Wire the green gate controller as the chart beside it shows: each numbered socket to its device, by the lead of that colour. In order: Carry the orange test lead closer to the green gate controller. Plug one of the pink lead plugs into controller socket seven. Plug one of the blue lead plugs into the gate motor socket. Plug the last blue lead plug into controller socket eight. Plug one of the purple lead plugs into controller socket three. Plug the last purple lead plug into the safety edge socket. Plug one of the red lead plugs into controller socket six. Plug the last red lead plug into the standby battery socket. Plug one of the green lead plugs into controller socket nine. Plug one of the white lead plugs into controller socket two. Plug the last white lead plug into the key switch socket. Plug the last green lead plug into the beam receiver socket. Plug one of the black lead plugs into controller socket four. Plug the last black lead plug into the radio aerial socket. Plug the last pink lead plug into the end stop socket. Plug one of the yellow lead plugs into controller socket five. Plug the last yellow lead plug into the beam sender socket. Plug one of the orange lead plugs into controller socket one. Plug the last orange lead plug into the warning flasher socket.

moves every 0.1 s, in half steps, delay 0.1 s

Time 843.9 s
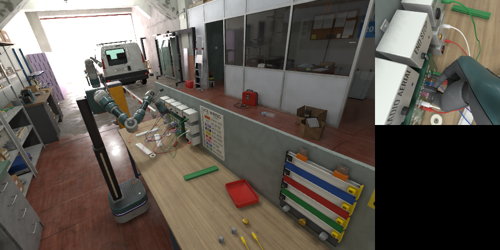C526 R444648636535574557546539420002t515534624i516559625m507545563r490543556l478542551e377644568

hold
hold
hold
hold
R503498508497508505500
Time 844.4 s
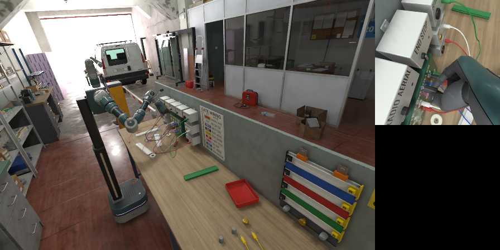C526 R444648636535574557546539420002t515534624i516559625m507545563r490543556l478542551e377644568

R511498514496514509500
R515498518495512507500
R513500514
R507498507
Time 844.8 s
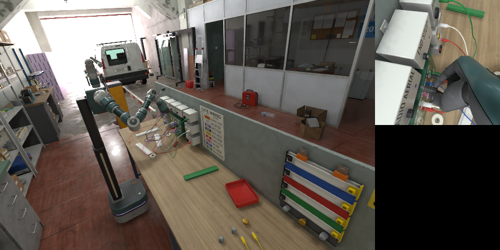C526 R446649638536577553539539416002t515534624i516559625m507545563r490543556l478542551e381644574

R505498503
R503498504
R503498506
R503498504
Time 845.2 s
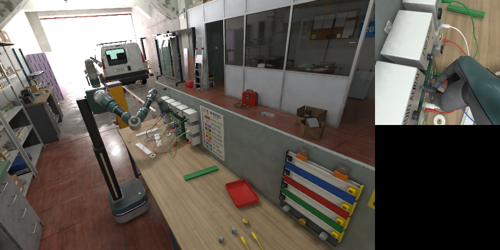C526 R448649639536577552538539416002t515534624i516559625m507545563r490543556l478542551e382643576

hold
R500498502t502511497i501490497
R501498504t503513496i502488496
Rt503515495i502486495
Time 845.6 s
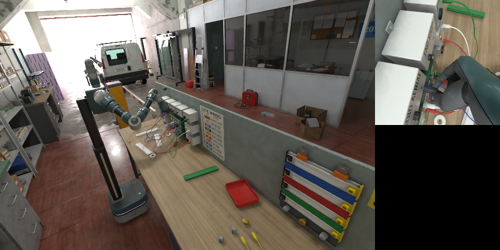C526 R449649639536577552538539416002t515535624i516559625m507545563r490543556l478542551e382643576

R501498504t504516494i503483493
Rt504518494i504481493
Rt504518493i504481492
hold
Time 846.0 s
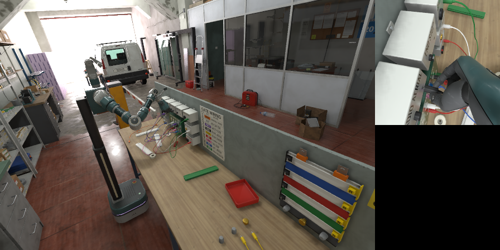C526 R449648639536578552538539416001t515536624i516559625m507545563r490543556l478542551e383643576

Ri501480492
hold
hold
hold
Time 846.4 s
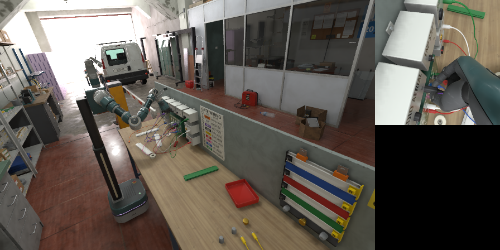C526 R449649639536578552538539416000t515536624i518559625m507545563r490543556l478542551e383643576

hold
Rt505517494
R501500504502498502500
R503500504507498503500
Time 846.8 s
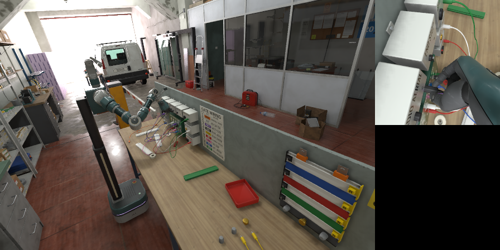C526 R449649639536578552538539416001t515536624i518559625m507545563r490543556l478542551e383643576

R505500505509500504500
R505500505511500504500t506518493
R505500507509500503500e499498494
R503500508506500501500
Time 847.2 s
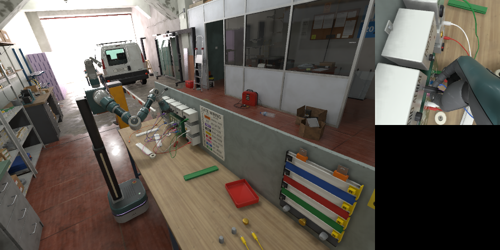C526 R450649639533576556537544418001t514536624i518559625m507545563r490543556l478542551e382644577

hold
hold
hold
R503498506t505513496i500486495
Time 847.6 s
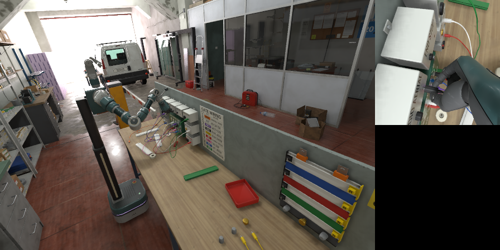C526 R450649639533575558536546419000t514536624i518559625m507545563r490543556l478542551e382643576

R501498504t502504499i500496499
Rt500499500i501500500
R498500502498498500500t500499500i501501500
R492504499494492501500t500498500i501502500
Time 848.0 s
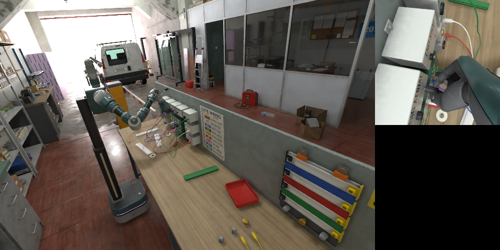C526 R450649639533575558537546419001t514536624i517560626m507545563r490543556l478542551e382643576

R481506495490486500500t500497500i500502500
R477506494488484500500t500494500i499504500m500499502r500499502l500499501
R477508496488484500500m500499506r500498504l500498504
R484518501492490499500i498502500r500497505l501497504
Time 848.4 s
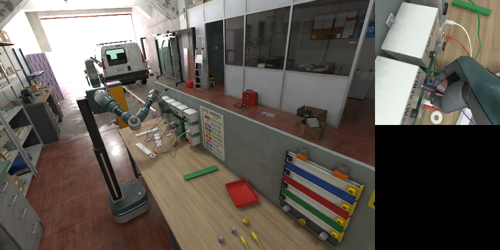C526 R448650639528578555543542420007t514532624i518563626m507545563r490543556l478542551e382643574

R489524508m500500506r500499506l501499505
R493516507m500500506
Ri499500500r500500504l500500503
R496498501
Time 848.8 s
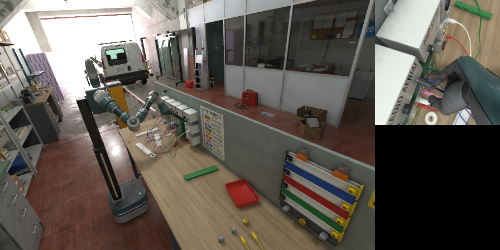C526 R446654639525580554547539420010t514529624i516565626m507544571r490541563l478539557e380644572

Rm500500501r500500502l500500502
Rt501501501i500496500
Rt501504501i501493500r500500501l501500501
hold
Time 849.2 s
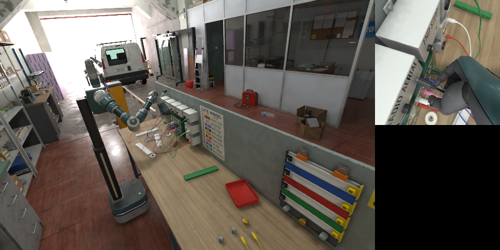C526 R446654639526580554546539420009t515529624i515563626m507544574r490541566l478539559e380644572

Rt500506500i501493500
Rt500506500i500494500
Rt500506500i501493500
Rt500506500i501494499
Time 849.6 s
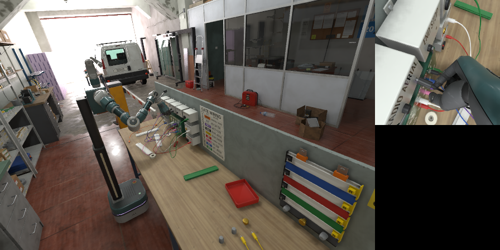C526 R446654639525580554546539420000t515536625i516555626m507544574r490540566l479539560e380644572

Rt500506499
Rt500504499i500495499
R495494497498500500500t501509497i502490497m500500499r500500498l500500499
R493490495t502515495i503484494m500500497r500500497l500500497
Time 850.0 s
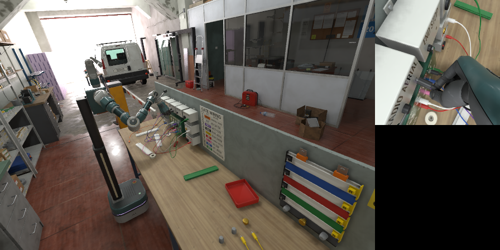C526 R446654639525580554546539420000t515539625i517551625m507544574r490540566l479539560e380644572

R495490497t502518493i503481492r500500497l501500497
R500492498t501515494i502484493m500500497r500500497
R502494502t501511497i502489496m500500497r500500497l501501497
R505496505500500500500t501510497i500491496m500500497
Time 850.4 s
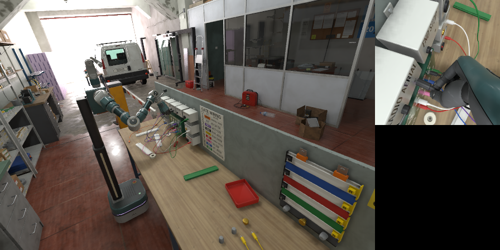C526 R446653638525581553546538420000t515540624i520548625m507544570r490540562l479539556e381643572

R508500509t501512496i499490496m500500497r500500497l500500498
R510500508t502515495i502488495m500500497r500501497l500500498
R510500508t503517494i502487494m500500497l500500498
R510500508t504518494i502485493m500500497r500501498l500501498
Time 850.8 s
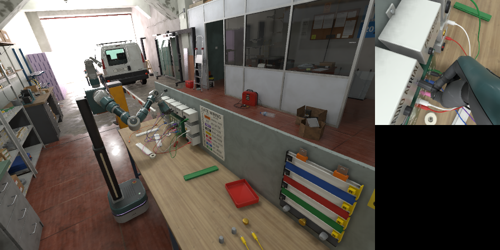C526 R447653639525581553546538420000t513541624i521547625m507544566r490541559l479540553e382643573

R510496512t503517494i498485493r500501498
R509498515t505517494m500501498l500501499
R506500511i503483492r500501499l500501499
Rt508517494r499501499
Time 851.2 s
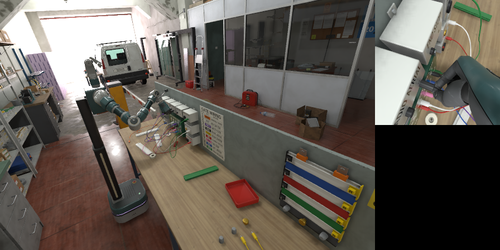C526 R448653639525581553546538420000t509543623i517547624m507544563r490542557l478541552e382643575

hold
Rr500501499
R504496509
R508492513
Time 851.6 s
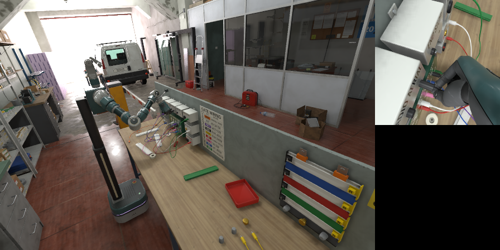C526 R448653639525581553546538420000t509543623i518547624m507545563r490543556l478542551e382643575

R513490514502498500500
R513490514
R513492514
R513492514
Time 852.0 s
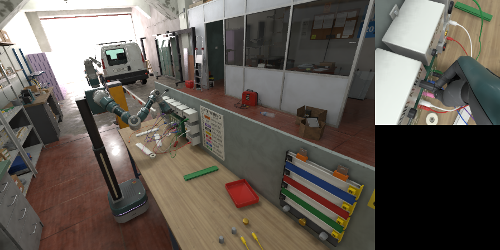C526 R448653639524581553546539420000t508544623i517548625m507545563r490543556l478541551e383643576

hold
hold
R506492509
R499492506t508509496i502488494m500500502r500500502l500500501
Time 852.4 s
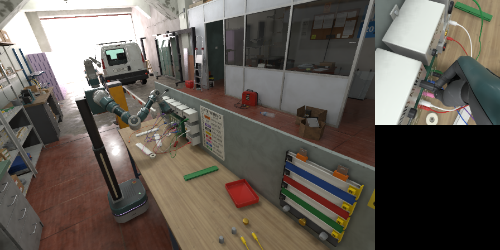C526 R448653640524581553546539420000t508545623i517549625m507545563r490543556l478541551e383643576

R499492506502500498500t507495500i500503499m500499506r500497503l501498503
R499490508t507483502i498516501m500497508r500498506l501498505
R501476506t507481502i498518501m500499509r500498508l501498507
R498462500502500498500t503486501i498516500
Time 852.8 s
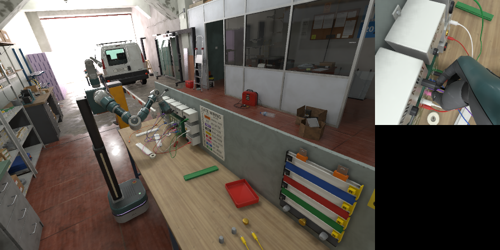C526 R449652641525581554546539420000t514536624i516559625m507543570r490541560l479539555e383643576

R480452489506500489500i499510499m500500502r500500504e497488474
R464448480511500480500t500499500m499501501l500500501
R453452476514500475500i500501500l500500501
R453460476515500473500i500497500
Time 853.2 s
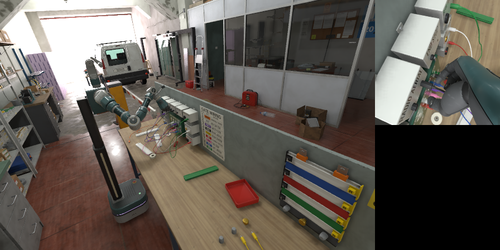C526 R445642638532575558550538422016t515526624i515572625m506543574r490540566l479539559e382641571

R462470480514500477500i500496501
R471478487509498484500i500496500
R485488495504500491500i500497500
R494496501501500496500
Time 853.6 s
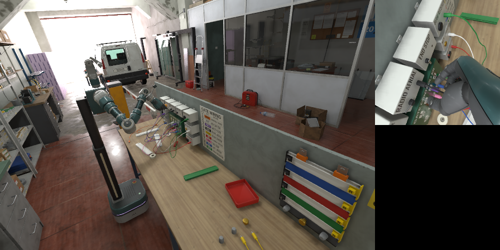C526 R438636634542564564556537426014t515526624i515569625m506544574r490540566l479539560e375642561

hold
hold
hold
hold
R496498501 B496502500
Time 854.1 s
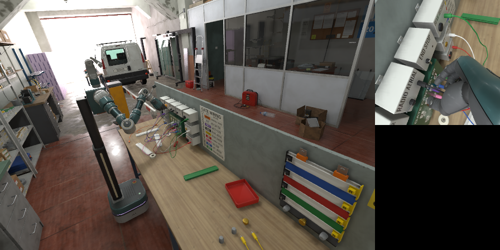C526 R438636634543564564556537426014t515526624i515568625m506544574r490540566l479539560e374642561

R496498501 B485508499
B471515499
B459521498
B454523498
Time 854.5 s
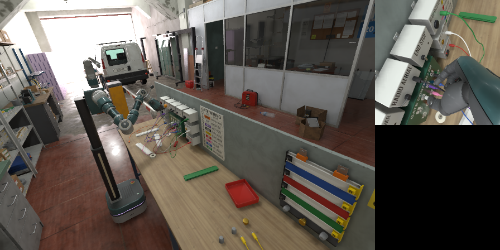C526 R431636634543564564556537426014t515526624i515568625m506544574r490540566l479539560e368642560

B458522498
B470515499
B487507499
hold
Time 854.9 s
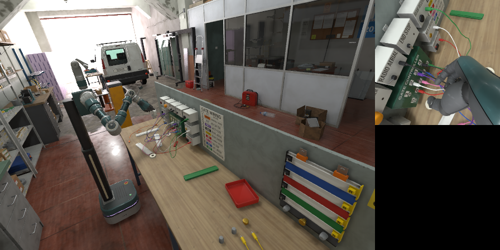C526 R410635632544563564556537425014t515526624i515568625m506544574r490540566l479539560e348642559

hold
hold
hold
hold
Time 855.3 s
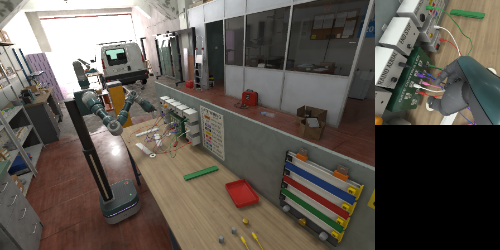C526 R414636632543564564555537425014t515526624i515568625m506544574r490540566l479539560e348642559

hold
hold
hold
hold
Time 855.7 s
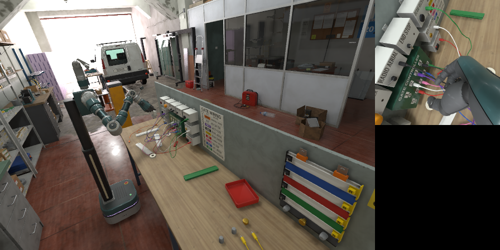C526 R412636632543564564555537425014t515526624i515568625m506544574r490540566l479539560e348642559

hold
R485518507496496499500
R472542513493492497500
R459568520489488496500
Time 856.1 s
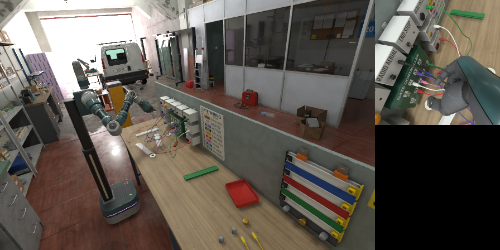C526 R411639633542565563557535426014t515526624i515568625m506544574r490540566l479539560e347642558

R449582523487486496500
R446590526485484495500e460518481
R445592524485484495500e462514478
R446592518485484495500e461508474
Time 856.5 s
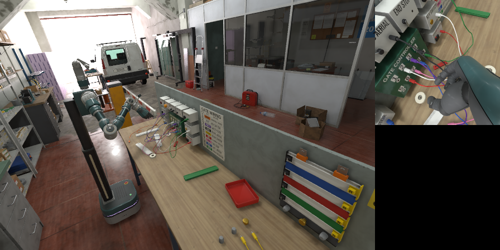C526 R401656637538569561566526429014t515526624i515568625m506544574r490540566l479539560e339647555

R447594510485482495500
R447594499485480495500
R446594491485478495500
R447592485485476495500e462482460
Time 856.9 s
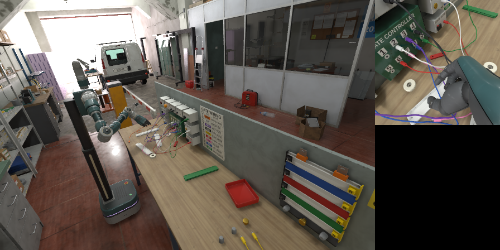C526 R391676638533574558575516436014t515526624i515568625m506544574r490540566l479539560e331649550

R450592483485476495500e469478461
R454586480487478494500e472480468
R458576481487480496500e473486476
R467556486491484496500e481490483
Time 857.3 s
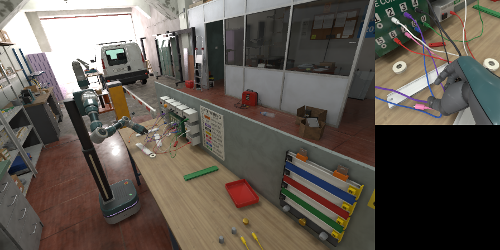C526 R380695634527579555586507449014t515526624i515568625m506544574r490540566l479539560e323646543

R476538492493490497500e488494490
R487520496
hold
R498500502500500500500
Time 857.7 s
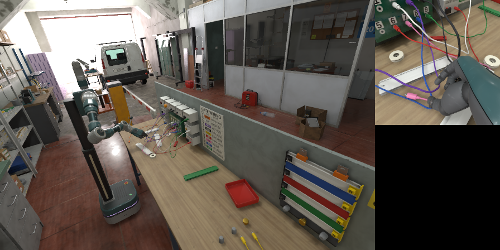C526 R377702632525581553589503454014t515526624i515568625m506544574r490540566l479539560e320645541

hold
R498500498t500502500i500498500
R496512489500496500500
R494528477500492500500t501508498i501492498m500500498r500500498l500500498
R491544463500488500500t500501500i500499500m501500500r499500500l501500500
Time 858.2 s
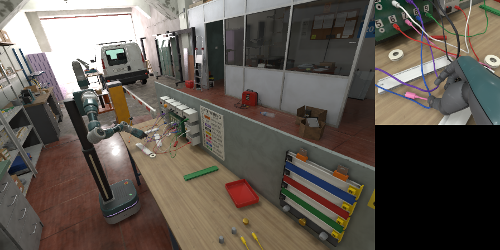C526 R376704631523581554590504456012t515528624i515566625m506544574r490540566l479539560e320644540

R492550457500484498500t500506499i500494499m500500499r500500499l500500499
R493544463500486500500t499498501i499502501m500500501r500500501l500500501
R493532473500490500500t500503499i500497499
R496518487t500497501i500502501
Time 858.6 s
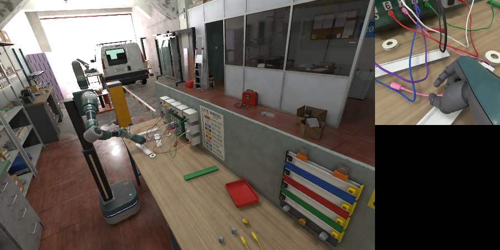C526 R375714623518581556593504465006t515532624i515563625m506544573r490540565l479539559e318639535

hold
hold
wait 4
R500500502
hold
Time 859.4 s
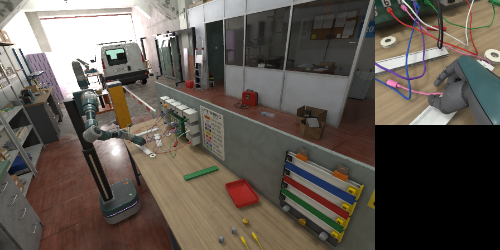C526 R375715622517581556594503466009t515530625i516564626m506544574r490540566l479539560e318638535

hold
hold
R500522514500506498500t500501500i500499500e493530518
R503544526500512498500e484558535
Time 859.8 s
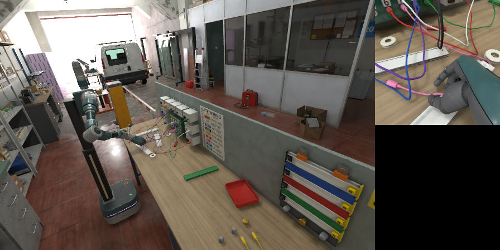C526 R375716622518581556594503465009t515530625i516564626m506544574r490540566l479539560e318638535

R502540524500510500500e483550531
R500520510e492522514
hold
hold
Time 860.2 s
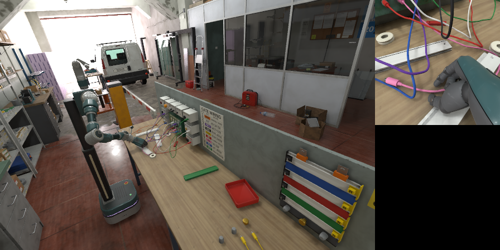C526 R376722625521581555592503460008t515531625i516563626m506544574r490540566l479539560e315647540

hold
hold
Rt500505500i500494500
hold
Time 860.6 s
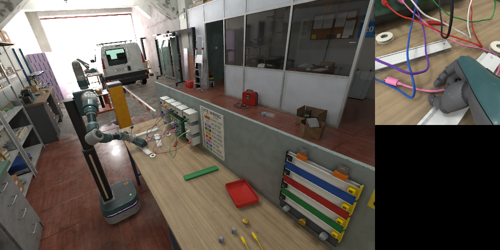C526 R376722625521581555592503460007t515531625i516563626m506544574r490540566l479539560e315647540

Rt500505500i501494500
Rt500505500i501494500
Rt500505500i501494500
Rt500505500i501494499
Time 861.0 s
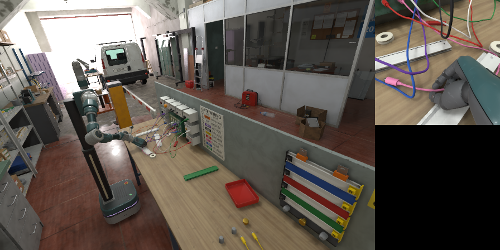C526 R376722625521581555592503460000t515537625i516556626m506544574r490540566l479539560e315647540

Rt500506499i501493498
Rt500508499i501493498
Rt500506499i500497499
Rt500508497i501491497m500500499r500500499l500500499
Rt501513495i502485495m500500497r500500497l500500497
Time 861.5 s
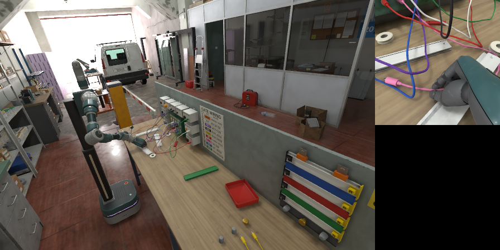C526 R376722625521581555592503460000t515540625i516555627m506544574r490540566l479539560e315647540

Rt501516494i503482494l501500497
Rm500500497r500500497l501501497
Rm500500497r500500497l501501497
Rm500500497
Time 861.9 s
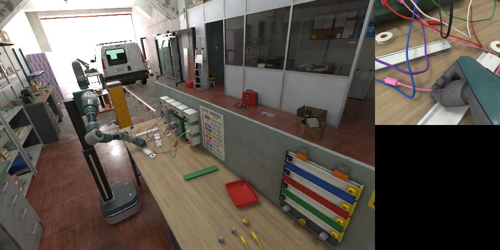C526 R376722625521581555592503460000t515539625i516553626m506544571r490540563l479539557e315647540

Rm500500497r500500497l500500498
R498496500500502498500m500500497l500500498
R496482491500504498500m500500497r500501497l500500498
R492464479499506496500m500500497l500501498
